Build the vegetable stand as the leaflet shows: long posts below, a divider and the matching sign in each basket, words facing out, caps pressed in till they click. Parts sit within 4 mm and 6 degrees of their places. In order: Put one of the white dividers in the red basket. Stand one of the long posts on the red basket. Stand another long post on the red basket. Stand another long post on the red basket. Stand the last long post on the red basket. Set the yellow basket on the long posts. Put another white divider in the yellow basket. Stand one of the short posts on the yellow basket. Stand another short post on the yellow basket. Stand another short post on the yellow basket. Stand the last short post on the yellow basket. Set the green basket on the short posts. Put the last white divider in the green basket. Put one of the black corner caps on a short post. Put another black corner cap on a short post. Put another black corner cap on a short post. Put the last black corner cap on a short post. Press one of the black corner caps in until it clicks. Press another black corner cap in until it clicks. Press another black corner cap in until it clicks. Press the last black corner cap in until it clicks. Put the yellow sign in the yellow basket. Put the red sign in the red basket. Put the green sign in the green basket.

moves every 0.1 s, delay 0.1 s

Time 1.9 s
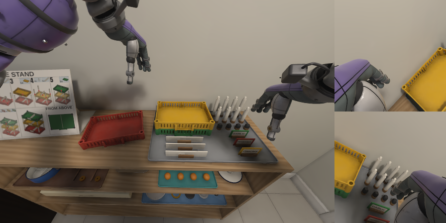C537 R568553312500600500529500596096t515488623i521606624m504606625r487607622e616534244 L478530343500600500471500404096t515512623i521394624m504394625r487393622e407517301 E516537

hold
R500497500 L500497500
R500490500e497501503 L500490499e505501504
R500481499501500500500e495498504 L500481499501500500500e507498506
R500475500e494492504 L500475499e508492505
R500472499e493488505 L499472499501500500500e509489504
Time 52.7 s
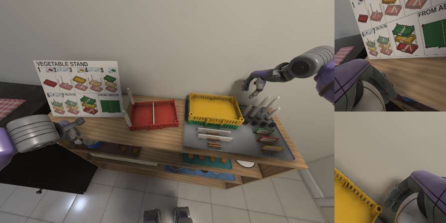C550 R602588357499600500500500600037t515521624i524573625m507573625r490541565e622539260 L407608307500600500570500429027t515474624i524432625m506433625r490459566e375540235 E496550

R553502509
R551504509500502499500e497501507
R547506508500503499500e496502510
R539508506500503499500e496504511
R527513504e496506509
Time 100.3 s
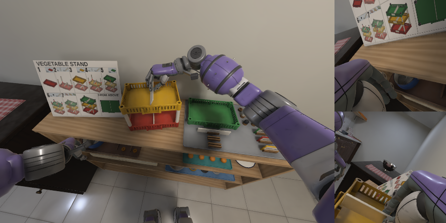C550 R484582355454589494411454502000t514539624i522552626m506554625r490543555e571562303 L409622296500600500569500428026t515474624i524433625m506433626r490460566e375539236 E496550

R501503499
R501502500
R502501500
R501501500500500499500
R500501500500500497500t504519493m499491495
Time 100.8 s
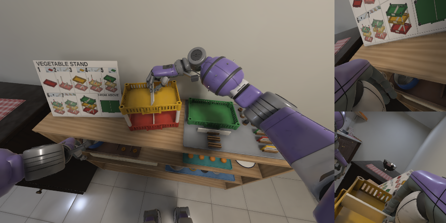C550 R484583355455589495411455502000t514540624i522552626m507554625r490543555e572562303 L409622296500600500569500428026t515474624i524433625m506433626r490460566e375539236 E496550

R498500500500500493500e499488506
R497500500501500488500
R495500500502500485500
R494501500501500485500
R493502499501500485500
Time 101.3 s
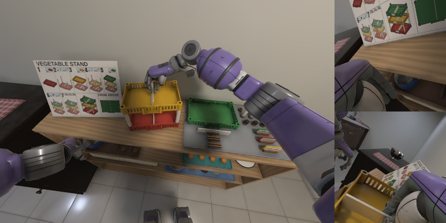C550 R483584355474597496403474501000t514539624i522552626m507554625r490543555e569554307 L409622296500600500569500428026t515474624i524433625m506433626r490460566e375539235 E496550

R494503500501500486500
R494503499501500488500
R496504500501500490500
R497505499501500492500
R498505500501500495500
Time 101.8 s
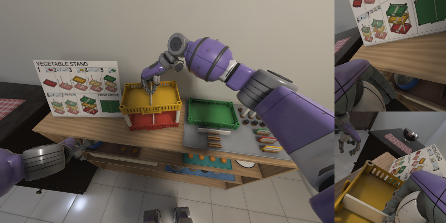C550 R481586355495600498400495501000t514539624i522552626m507554625r490543555e563548310 L409622296500600500569500428026t515474624i524433625m506433626r490460566e375539235 E496550

R499506500
R500506500
R500506500
R500504500
R500502500
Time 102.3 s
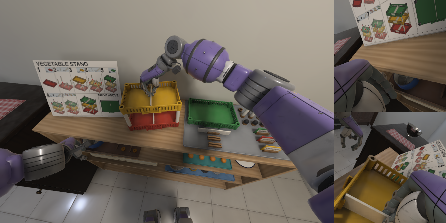C550 R481589355496600498400496501000t514539624i522552626m507554625r490543555e562549310 L409622296500600500569500428026t515474624i524433625m506433626r490460566e375539235 E496550

hold
Ri499489495m498491495
hold
Rt502509497i499495498m499496498
R500501500t499500500i498500500m501500500
Rt500499500i499501500m501501500
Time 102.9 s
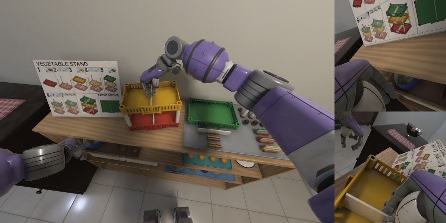C550 R481589355496600498400496501000t514539624i524552626m506554625r490543555e562549310 L409622296500600500569500428026t515474624i524433625m506433626r490460566e375539235 E496550

Rt500499500i499502500m501502500
R500493500t500498500i499502500m501502500
R500482500t500497500i499503500m501503500
R511478500500502500500t501492500i500510500m500508500r500498504
R528482499500504500500t501487500i501515500m499513500r500499505e527490496
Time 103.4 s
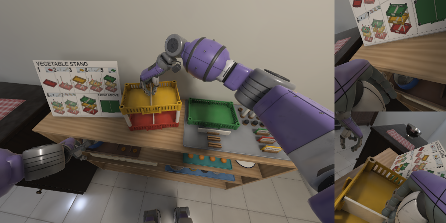C550 R481585355496600498400496501007t514535625i522556626m508558625r490543556e563547310 L409622296500600500569500428026t515474624i524433625m506433626r490460566e375539235 E496550

R544490499500507500500t501487500i501515500m499514500r500500507e541494490
R553495499500508500500r500499506e546498485
R554499499499509500500r500499505e544501482
R555501499499509499500e543500479
R556502499500509499500e541499477
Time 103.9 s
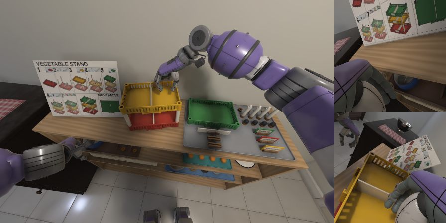C550 R506581354496600499401496515036t515521625i523572626m507573625r490541565e586546302 L409622296500600500569500428026t515474624i524433625m506433626r490460566e375539235 E496550

R556501499500509499500i501500500
R557501499499509499500
R557502499499509499500
R557502499500509499500
R556502499500509499500
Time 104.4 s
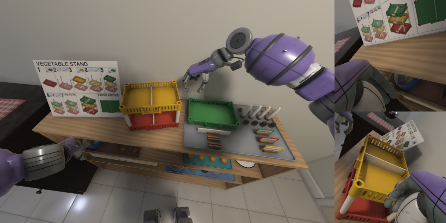C550 R536582353497600499405498531037t515521625i524572626m507573625r490541565e604545288 L409622296500600500569500428026t515474624i524433625m506433626r490460566e375539235 E496550

R555502498500509499500e524492473
R556502499500509499500e522491474
R555501499500509500500e518493476
R557503499499509500500e516495477
R557501499500509499500e513493479
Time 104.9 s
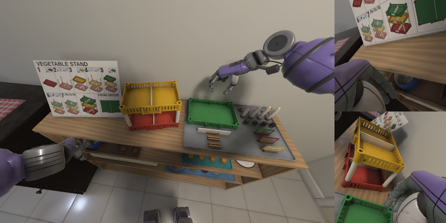C550 R565583353498600500412498547037t515521625i524572626m507573625r490541565e615541275 L409622296500600500569500428026t515474624i524433625m506433626r490460566e375539235 E496550

R557503499500509499500
R555502499500509499500
R553507499499509499500
R551511499500509499500
R548517499500508499500
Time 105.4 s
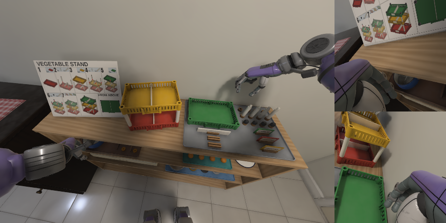C550 R595585352499600500421499561037t515521625i524572626m507573625r490541565e619540267 L409623296500600500569500428026t515474624i524433625m506433626r490460566e375539236 E496550

R539524499500507499500
R527530500500506499500
R516531500500504499500
R506526500
R501517500
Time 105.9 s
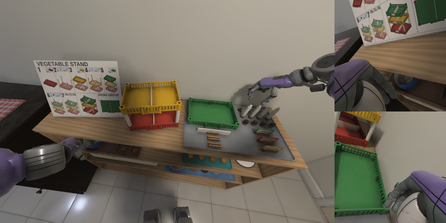C550 R611599352500600500427500569037t515521625i524572626m507573625r490541565e619543266 L409623296500600500569500428026t515474624i524433625m506433626r490460566e375539236 E496550

R500507500
hold
hold
R500502500t500502500i500498500
R500509501t500506500i500494500m500495500
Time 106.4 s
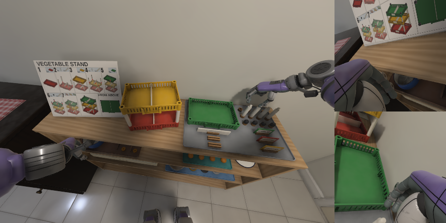C550 R611602352500600500427500569037t515521625i524572626m507573625r490541565e619544266 L409623296500600500569500428026t515474624i524433625m506433626r490460566e375539236 E496550

R499517503i500494500
R499522503t500506500i500493500m500495500e496506505
R499521501t500505500i500493500m500495500e497505504
R500514500t500505500i500493500m500495500e499504502
R500509500t500505500i500493500m500495500e499503501
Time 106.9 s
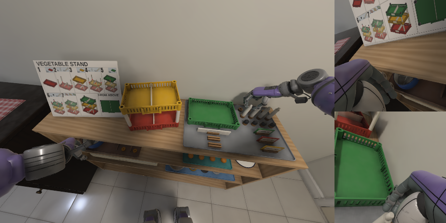C550 R611611353500600500427500569019t515530625i524561626m507565625r490541565e617547268 L409622296500600500569500428026t515474624i524433625m506433626r490460566e375539235 E496550

R500504500t500505500i500493500m500495500
Rt500505500i500493500m500495500
Rt500501500i499493499m500495500
Rt500507498i499496498m500498499
Rt501514495i498495497m499496497r500500498
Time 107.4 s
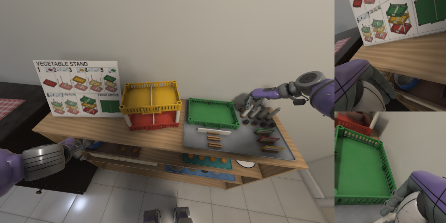C550 R611612352500600500427500569010t515532625i524554626m507560626r490541565e617547268 L409622296500600500569500428026t515474624i524433625m506433626r490460566e375539235 E496550

Rt502521492i498494496m499494496r500500497
Rt502518493i498493497
R500496500t502516494i498492497m500490496r500500497
R500491500t502515495r500500497
R500485500m500489496
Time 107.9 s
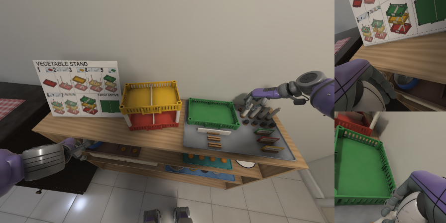C550 R611609352500600500427500568007t515536624i524553625m506562625r490541561e618546268 L409622296500600500569500428026t515474624i524433625m506433626r490460566e375539235 E496550

R500481500t501515495i498493498r500501497
R500477500t501513496i499495498m500491496
R500475500t501510497i499496499m500492497r500501497
R500472500t501511497
R500467500r500501498
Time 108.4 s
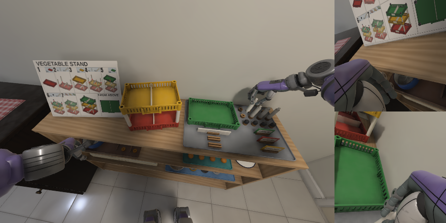C550 R610598352500600500427500569007t515535624i524553625m506561625r490542557e619542266 L409622296500600500569500428026t515474624i524433625m506433626r490460566e375539235 E496550

R498463501500501500500
R494462501
R490461501500501501500
R486460501501501501500
R478461501501502501500
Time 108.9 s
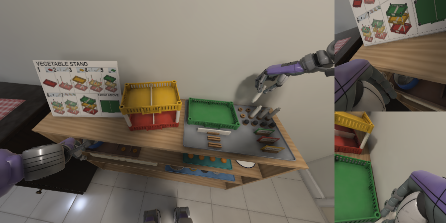C550 R607578353499600501428499570007t515535624i524553625m506562625r490543556e620537265 L409622296500600500569500428026t515474624i524433625m506433626r490460566e375539235 E496550

R470464502502503501500
R460471503502504502500e500492501
R453479503503504502500e500494501
R449487504503505502500e499497502
R448495504503505502500t500512496
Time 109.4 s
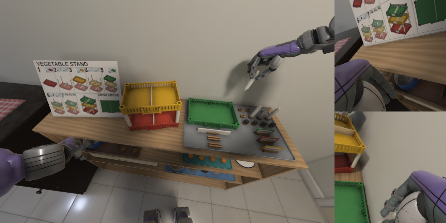C550 R585564355498600505434495575007t515535624i524553625m506562625r490543556e620534266 L409622296500600500569500428026t515474624i524433625m506433626r490460566e375539236 E496550

R446497504503505503500t501514495i498495498m500491496
R447500503503505503500t501515494i498494497m500490495
R446499503503505502500t501516494
R445499503503505502500m499489495
R445499504504505503500
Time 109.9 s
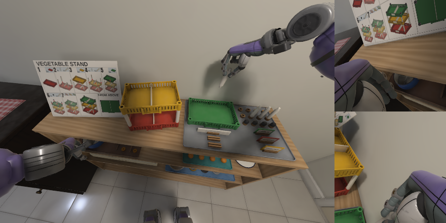C550 R557563357495599511441488580007t515536624i524553625m506561625r490543556e616536274 L409622296500600500569500428026t515474624i524433625m506433626r490460566e375539236 E496550

R445499504504505503500
R447499504503506502500
R446499503503506502500e476503530
R446499503503505502500e473502530
R446499504503505502500
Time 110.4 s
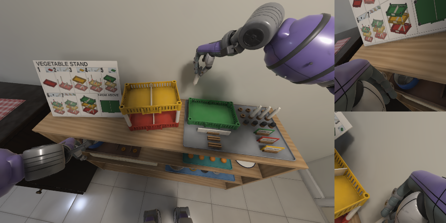C550 R528563359493598517450481584007t515536624i523553625m505561625r490543556e604539289 L409622296500600500569500428026t515474624i524433625m506433626r490460566e375539235 E496550

R445499504504505502500
R447499504504505502500
R447499503503505502500
R447499503503505502500e456502525
R447499503503505502500e455500522
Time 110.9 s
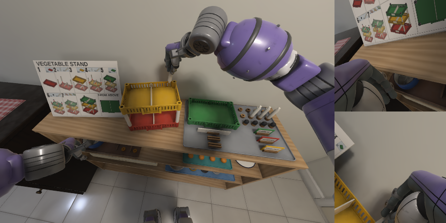C550 R499562362491597524459475587007t515536624i523553625m505561625r490543556e583542305 L409622296500600500569500428026t515474624i524433625m506433626r490460566e375539236 E496550

R446499503504505502500e452500519
R447499503504505502500e450501515
R447500504503505502500e449500512
R447501504503506502500e447500508
R448502503504506502500e448500504
